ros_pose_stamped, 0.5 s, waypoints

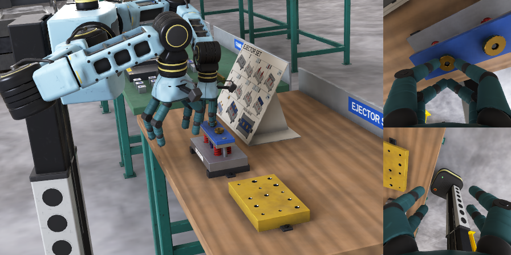R 245 -435 1117, -7 12 -99, -86 -52 0, 70, tips 19 -44 131, 19 43 131, -19 43 131, -19 -43 131. L 362 106 945, -8 3 -100, -24 -97 0, 19, tips 19 17 130, 19 -18 130, -19 -5 126, -19 5 126. Base. Camera 227 -1545 1521, 5 94 -34, 99 -8 -8
right_pose: {position: {x: 0.2447, y: -0.4351, z: 1.1170}, orientation: {x: -0.868, y: 0.491, z: 0.061, w: 0.036}}
right_gripper: {position: 0.0704}
right_thumb: {thumb_x: 0.0188, thumb_y: -0.0435, thumb_z: 0.1305}
right_index: {index_x: 0.0186, index_y: 0.0430, index_z: 0.1310}
right_middle: {middle_x: -0.0186, middle_y: 0.0428, middle_z: 0.1310}
right_ring: {ring_x: -0.0186, ring_y: -0.0429, ring_z: 0.1309}
left_pose: {position: {x: 0.3617, y: 0.1059, z: 0.9452}, orientation: {x: -0.991, y: 0.123, z: 0.043, w: 0.008}}
left_gripper: {position: 0.0190}
left_thumb: {thumb_x: 0.0190, thumb_y: 0.0174, thumb_z: 0.1303}
left_index: {index_x: 0.0186, index_y: -0.0179, index_z: 0.1304}
left_middle: {middle_x: -0.0186, middle_y: -0.0047, middle_z: 0.1260}
left_ring: {ring_x: -0.0186, ring_y: 0.0055, ring_z: 0.1259}
base: {forward: 0.0000, left: 0.0000, turn_left: 0.000}

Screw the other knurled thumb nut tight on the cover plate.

right_pose: {position: {x: 0.2446, y: -0.4349, z: 1.1171}, orientation: {x: -0.868, y: 0.491, z: 0.060, w: 0.035}}
right_gripper: {position: 0.0707}
right_thumb: {thumb_x: 0.0188, thumb_y: -0.0437, thumb_z: 0.1305}
right_index: {index_x: 0.0186, index_y: 0.0432, index_z: 0.1310}
right_middle: {middle_x: -0.0186, middle_y: 0.0429, middle_z: 0.1310}
right_ring: {ring_x: -0.0186, ring_y: -0.0435, ring_z: 0.1309}
left_pose: {position: {x: 0.3651, y: 0.1131, z: 0.9459}, orientation: {x: -0.945, y: 0.324, z: 0.042, w: 0.016}}
left_gripper: {position: 0.0044}
left_thumb: {thumb_x: 0.0187, thumb_y: -0.0074, thumb_z: 0.1185}
left_index: {index_x: 0.0186, index_y: 0.0164, index_z: 0.1105}
left_middle: {middle_x: -0.0186, middle_y: 0.0154, middle_z: 0.1132}
left_ring: {ring_x: -0.0186, ring_y: -0.0146, ring_z: 0.1132}
base: {forward: 0.0001, left: -0.0001, turn_left: 0.000}
